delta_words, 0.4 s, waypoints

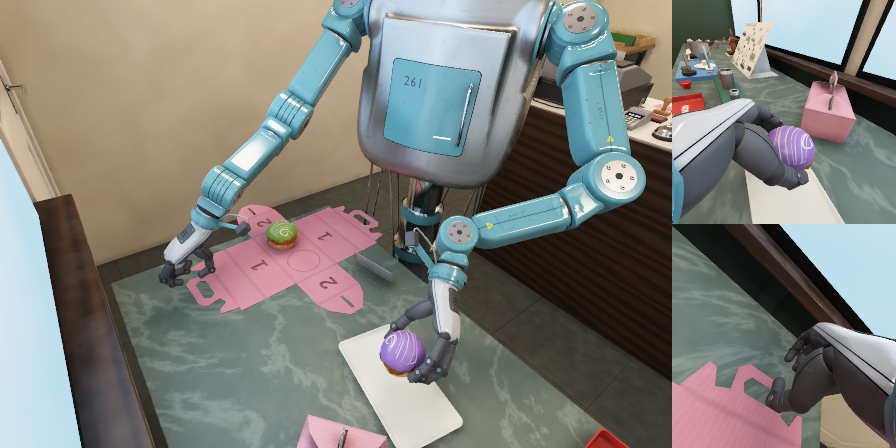R -290 601 610, 0 100 0, -84 0 -55, 17, tips 17 25 106, 17 70 107, 6 44 74. L 129 549 399, -66 70 -27, -37 1 93, 65, tips 15 -7 124, 21 -88 126, 4 -85 126. Base. Camera 641, 2 58 81, 100 -3 0

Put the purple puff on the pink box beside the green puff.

R right 0 close 1t500499500i500500500m500500500 L left 49 away 87 cw 14 close 2t501499500i500501500m500501500 B500500500
